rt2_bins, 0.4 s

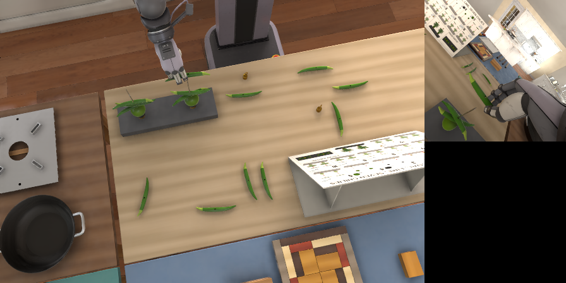R 509 -334 255, 5 8 -100, 100 7 6, 6, tips 13 30 105, 20 50 105, 5 48 105, -8 36 47. Base. Camera 984 -310 1109, -31 3 -95, 19 98 -3

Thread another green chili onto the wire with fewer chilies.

0 128 127 128 127 128 129 255 128 128 128 128 128 128 128 128 128 128 128 128 128 128 128
